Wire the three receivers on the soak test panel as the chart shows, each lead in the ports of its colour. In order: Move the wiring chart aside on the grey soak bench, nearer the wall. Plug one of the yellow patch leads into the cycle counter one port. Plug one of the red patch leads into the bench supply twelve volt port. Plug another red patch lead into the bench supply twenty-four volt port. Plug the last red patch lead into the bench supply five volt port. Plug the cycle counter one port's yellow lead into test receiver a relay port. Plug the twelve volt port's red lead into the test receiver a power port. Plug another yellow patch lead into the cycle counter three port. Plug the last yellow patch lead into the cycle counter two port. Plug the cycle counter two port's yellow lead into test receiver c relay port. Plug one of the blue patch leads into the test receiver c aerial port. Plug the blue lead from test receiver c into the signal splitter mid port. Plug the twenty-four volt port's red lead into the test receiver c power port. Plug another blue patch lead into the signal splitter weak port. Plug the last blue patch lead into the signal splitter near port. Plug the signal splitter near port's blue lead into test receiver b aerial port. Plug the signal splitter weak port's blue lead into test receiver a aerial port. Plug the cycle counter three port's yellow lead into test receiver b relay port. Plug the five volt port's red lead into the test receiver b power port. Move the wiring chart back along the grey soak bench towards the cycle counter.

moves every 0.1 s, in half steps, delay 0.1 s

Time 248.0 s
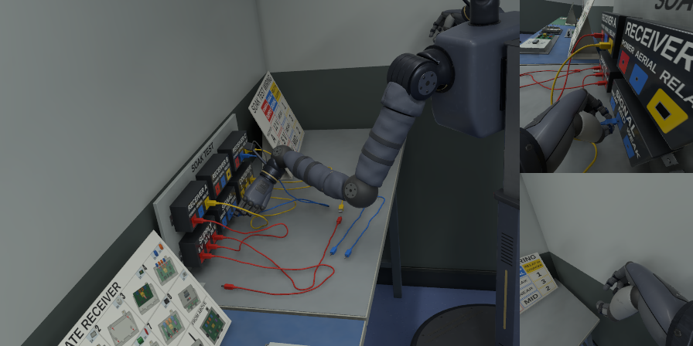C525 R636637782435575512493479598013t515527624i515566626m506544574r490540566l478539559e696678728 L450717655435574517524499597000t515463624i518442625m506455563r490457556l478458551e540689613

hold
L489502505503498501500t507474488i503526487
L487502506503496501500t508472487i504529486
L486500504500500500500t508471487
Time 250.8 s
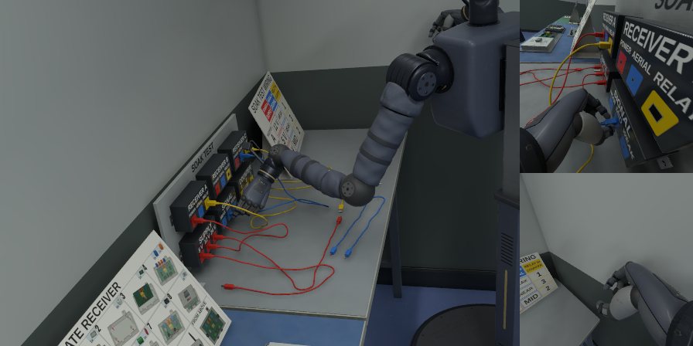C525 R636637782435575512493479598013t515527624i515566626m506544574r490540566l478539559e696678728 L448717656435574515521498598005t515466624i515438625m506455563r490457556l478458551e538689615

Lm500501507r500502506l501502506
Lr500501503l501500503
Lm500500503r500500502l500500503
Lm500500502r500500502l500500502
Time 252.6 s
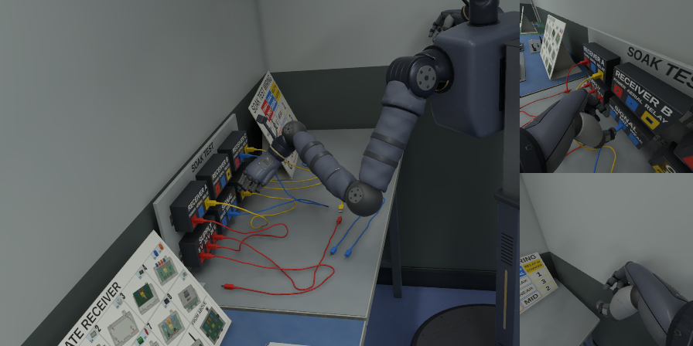C525 R636637782435575512493479598013t515527624i515566626m506544574r490540566l478539559e696678728 L460692652451578539561498580012t515472624i515434625m507457574r490460566l478461560e539683591

L549468480497538499500
L555482478498538501500
L556498480500536500500
L557508481499536498500e560474432
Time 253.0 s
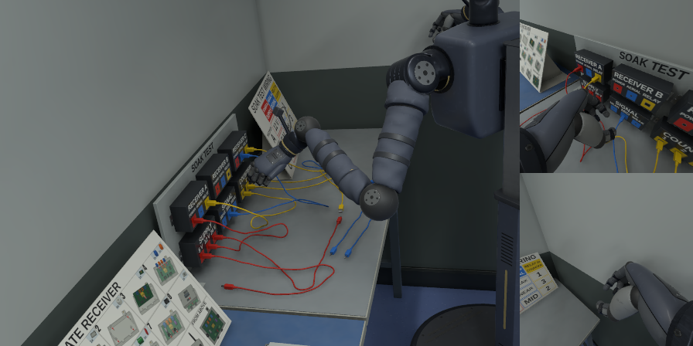C525 R636637782435575512493479598013t515527624i515566626m506544574r490540566l478539559e696678728 L471686648464579550580499559012t515472624i515434625m507457574r490460566l478461560e546679577

L556514483500536500500e561468433
L553518486500538500500e564466437
L553522489500538500500e562462445
L553524489501536502500e556454447
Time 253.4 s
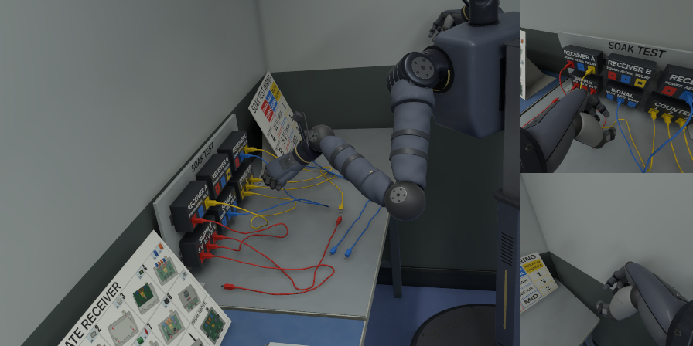C525 R636637782435575512493479598013t515527624i515566626m506544574r490540566l478539559e696678728 L484689645479579557594499535012t515472624i515434625m507457574r490460566l478461560e560673563

L550524489501536502500e553456453
L548526490503538501500e555466466
L547526491503538501500e549468473
L548528490503538501500e536460471
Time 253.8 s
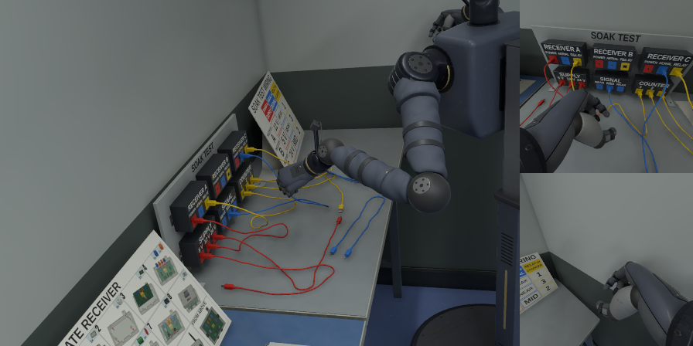C525 R636637782435575512493479598013t515527624i515566626m506544574r490540566l478539559e696678728 L495695644495579562600500508012t515472624i515434625m507457574r490460566l478461560e571665554

L548526490503538501500e520448468
L546526489503536501500e504440469
L543528489503536498500e497446473
L543532486503536498500e507470486
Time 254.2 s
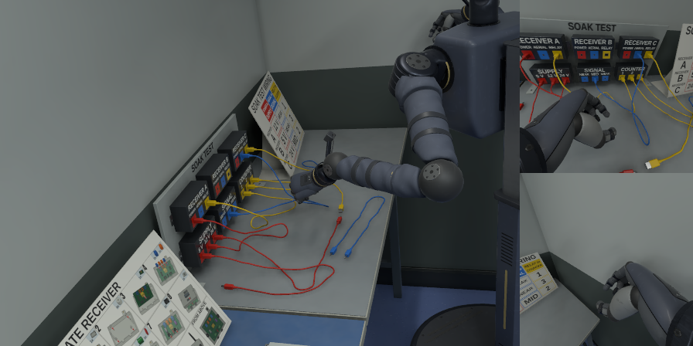C525 R636637782435575512493479598013t515527624i515566626m506544574r490540566l478539559e696678728 L506700641512578562598500481012t515472624i515434625m507457574r490460566l478461560e577654547

L554540481504528499500e539496498
L564552477506518498500e567512507
L557560481506510498500e571532520
L541560490e565550534
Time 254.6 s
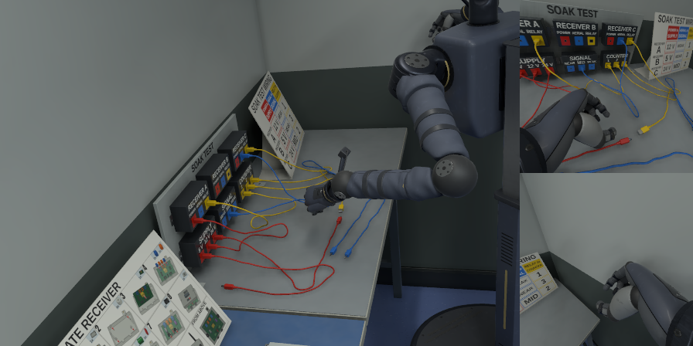C525 R636637782435575512493479598013t515527624i515566626m506544574r490540566l478539559e696678728 L518710637524575562593500465012t515472624i515434625m507457574r490460566l478461560e584652546

L522554500e547554536
L509542506e522538526
L501522504e506518513
hold
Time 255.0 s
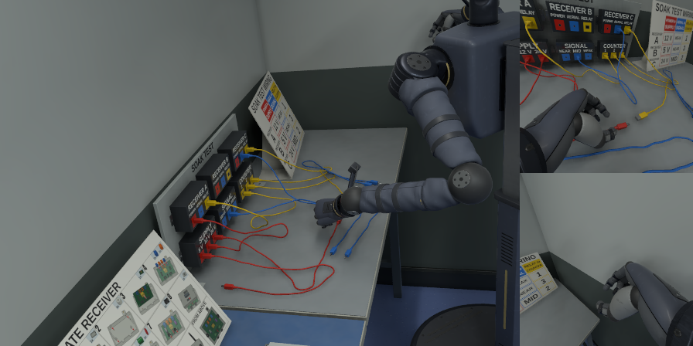C525 R636637783435575512493479598013t515527624i515566626m506544574r490540566l478539559e696678728 L522720637524574562593500463012t515472624i515434625m507457574r490460566l478461560e594662552

hold
hold
L504502514
L510508529500502500500
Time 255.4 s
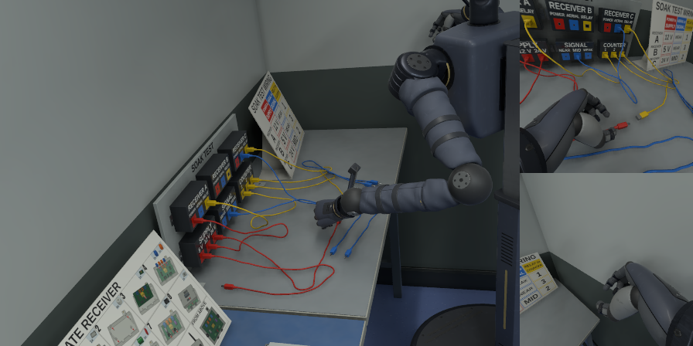C525 R636637782435575512493479598013t515527624i515566626m506544574r490540566l478539559e696678728 L522721637524575562593500463012t515472624i515434625m507457574r490460566l478461560e594662553

L514520536
L514532536
L508536523
L504532509500502500500
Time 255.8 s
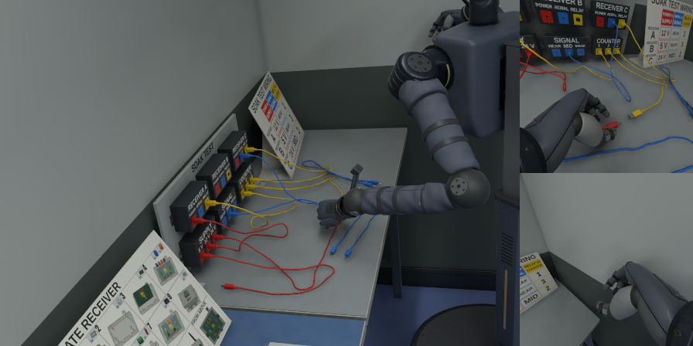C525 R636637782435575512493479598013t515527624i515566626m506544574r490540566l478539559e696678728 L525726645525574562593500463012t515472624i515434625m507457574r490460566l478461560e594667556

L501522502
L500512500500500500500
hold
hold
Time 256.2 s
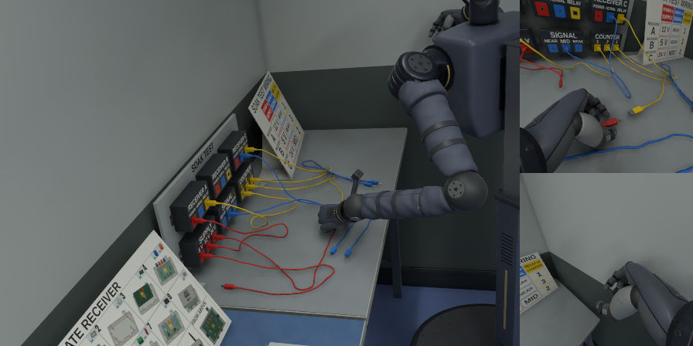C525 R636636782435575512493479597013t515527624i515566626m506544574r490540566l478539559e696678728 L525729645525574562592500462012t516472624i516434625m507457574r490460566l478461560e593669558

Lt498497500i499504500
L500506500t499496500
Li500505500
Lt499496500i501506500
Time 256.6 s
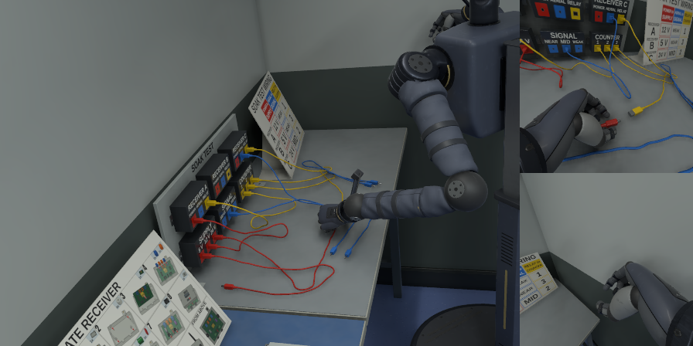C525 R636637782435575512493479598013t515527624i515566626m506544574r490540566l478539559e696678728 L525729645525574562593501462009t516470624i515435626m507457574r490460566l478461560e593669558

Lt499496500i501506500
Li500507499
Lt498495500i500508499
Lt498495500i500507500
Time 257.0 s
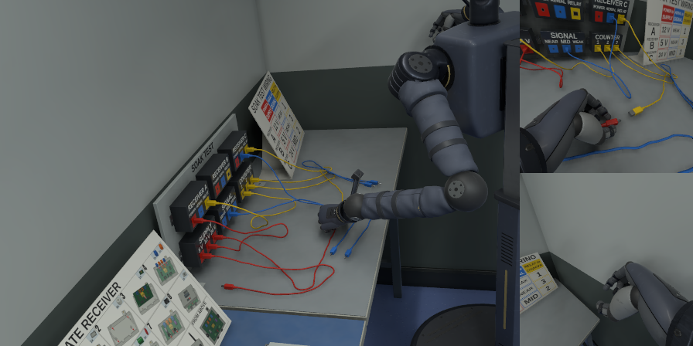C525 R636637782435575512493479598013t515527624i515566626m506544574r490540566l478539559e696678728 L525729645525574562593501462003t517467625i516441626m507457574r490460566l478461560e593669558

Lt498497500i500503500
Lt499490496i501509496m500500499r500500499l501499499
Lt500481493i503517492m500500497r500500497l501500497
Lt501475489i505524488l501500497
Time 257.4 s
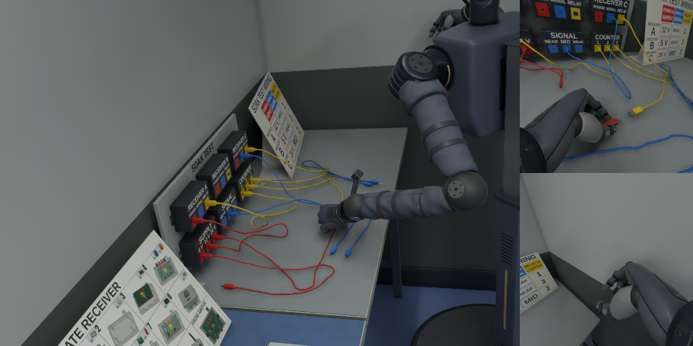C525 R636637782435575512493479598013t515527624i515566626m506544574r490540566l478539559e696678728 L525729645525574562593501462001t516465625i516443626m507457573r490460565l479461559e593669558

Lt502477491m500500497r500500497l501500497
Lt501477491i505525489m500500497r500500497l501500497
Lm500500497
Lm500500497r500500497l500500498
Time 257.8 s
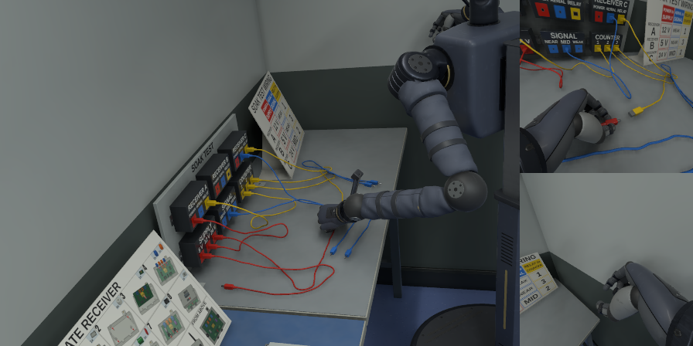C525 R636637782435575512493479598013t515527624i515566626m506544574r490540566l478539559e696678728 L525729645525574562593501462000t517464624i516443626m507457569r490460561l479461555e593669558

hold
L503502498m500500497r500499497l500499498
L502488496
L500466493m500500497l500499498
L497430488506492501500t501484494i503518492m500500497r500499499
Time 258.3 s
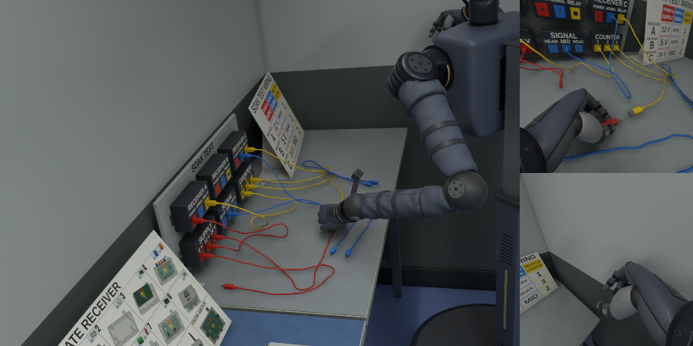C525 R636637782435575512493479598013t515527624i515566626m506544574r490540566l478539559e696678728 L525728645525574562592500462000t516464624i516443626m507456566r490460558l479460553e594669557

L496404483511486502500t500490497i502512496m500499498r500499499l500499499
L492394481515480505500t500489496i502513495r500499499
L482396488515476505500t501486495i503515494m500499499r499499499l500499499
L461412502513472506500t501483494i503518493r499499499
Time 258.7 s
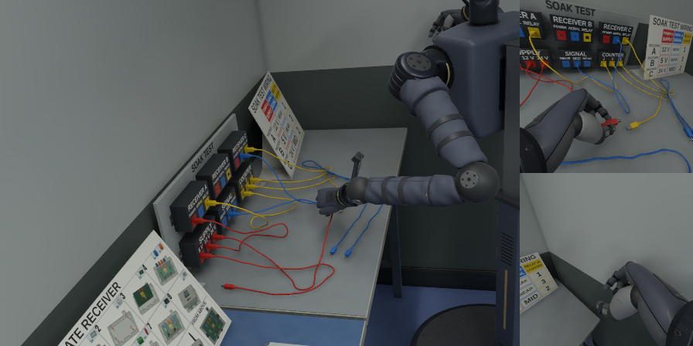C525 R636637782435575512493479597013t515527624i515566626m506544574r490540566l478539559e696678728 L524710642518571569596504471001t516465624i516443626m507456563r490459557l478459551e600662554

L437432517513470506500t502480493i504520492r500498499
L421454533511468505500t501483494i503517493e496600584
L419470544508466504500t501489497i501512496e483616612
L425476549504462502500t501487496i500514494e472602614
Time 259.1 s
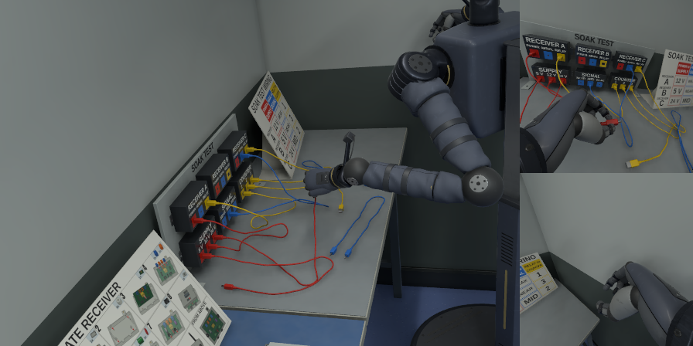C525 R636636782435575512493479598013t515527624i515566626m506544574r490540566l478539559e696678728 L511695645499565576599510492000t516464624i518443626m507455562r490457556l478458551e603673564

L431478548501462502500t503484495i503516494e461580605
L439478545498462501500t503482493i504519492e458566600
L442480543500462500500t503479492i504521491e454554597
L446480542499460498500t503477491i502523489e449544593
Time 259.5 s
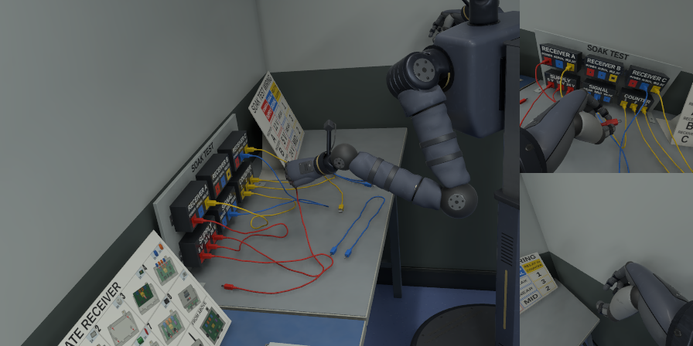C525 R636637782435575512493479598013t515527624i515566626m506544574r490540566l478539559e696678728 L495690655478563574597511520000t516465624i519443626m507455562r490457555l478458551e596691587

L450482540496460498500t504477491i501525488e442534586
L453480538495462496500i505524489e436524581
L454482535497462495500e430516572
L455482534497462495500e424508567
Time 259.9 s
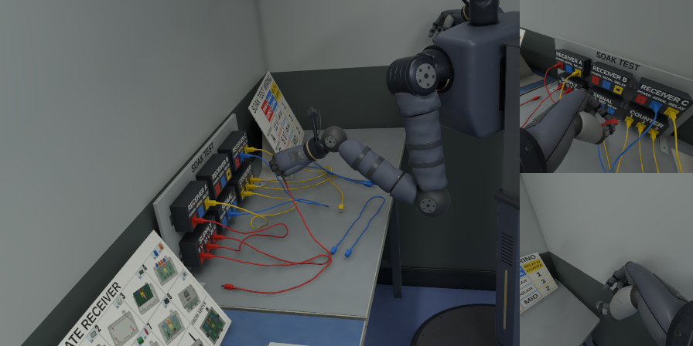C525 R636637783435575512493479598013t515527624i515566626m506544574r490540566l478539559e696678728 L483686664459565565588509546000t516464624i516444626m507455562r490457555l478458551e583699605

L455484534498462494500t502483494i503517493e418502561
L458484535498462494500t502486495i503515494e413494557
L458484535497464492500t502488496i502513495e411486554
L460484534497464492500t502490497i502512496e410478557
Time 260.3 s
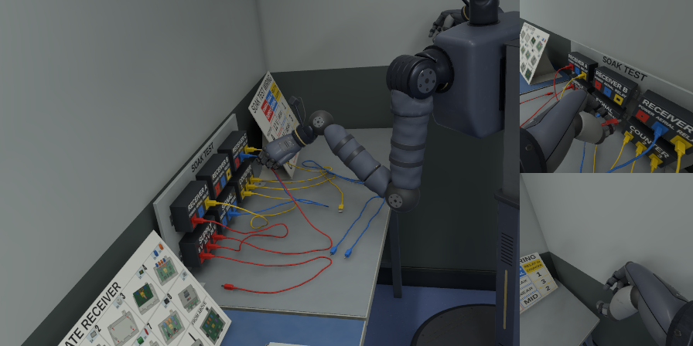C525 R636637782435575512493479598013t515527624i515566626m506544574r490540566l478539559e696678728 L474682670446567550572507569000t517465624i516443626m507455562r490457555l478458551e566699619

L464482536500462493500t502488496i502513495e425474568
L475482538500462493500t501489497i502512496e449472586
L489482541501464490500e468472593
L513490534501464490500
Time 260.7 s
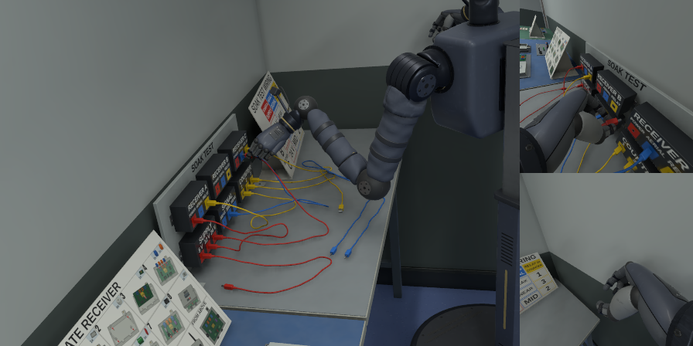C525 R636636782435575512493479597013t515527624i515566626m506544574r490540566l478539559e696678728 L466679677437570533550504586001t517465624i516443626m507455562r490457555l478458551e551694634

L533500524502466492500
L522522519501474494500
L498540516501484497500
L480544513
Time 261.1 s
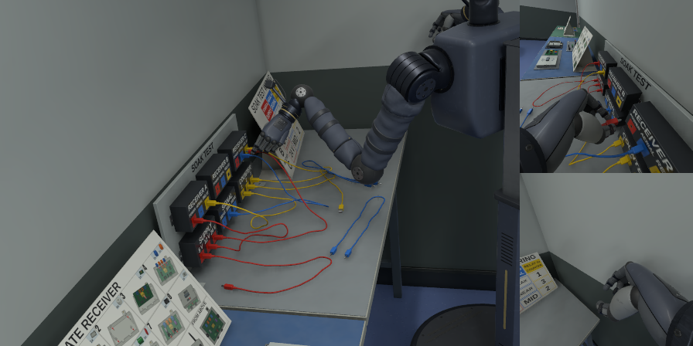C525 R636637783435575512493479598013t515527624i515566626m506544574r490540566l478539559e696678728 L469679683435574519528501596001t517465625i516443626m507455562r490457555l478458551e551690648

L475536509
L480524506502500499500
L488514503
L494506502
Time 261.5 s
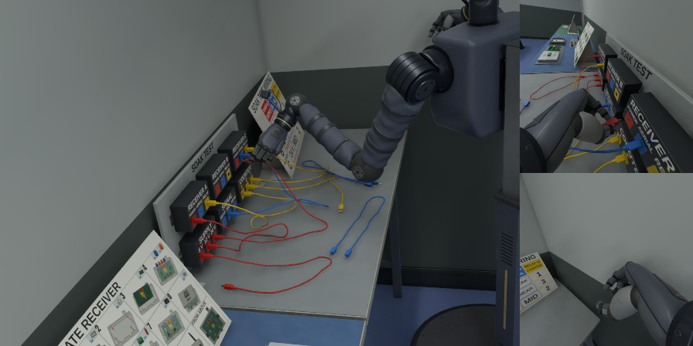C525 R636637782435575512493479598013t515527624i515566626m506544574r490540566l478539559e696678728 L465687685435574517526500597001t517465625i516443626m507455562r490457555l478458551e551690649

hold
hold
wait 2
L500500500
L492502503
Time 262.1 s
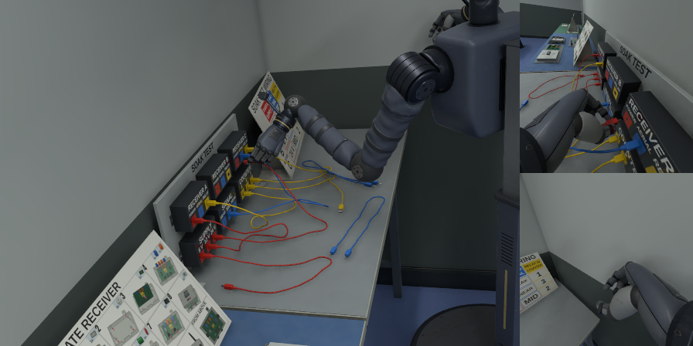C525 R636637782435575512493479598013t515527624i515566626m506544574r490540566l478539559e696678728 L464688685435574517525500597001t517465625i516443626m507455562r490457555l478458551e551690650

L486502507
L486502507
L489502505
L492500503
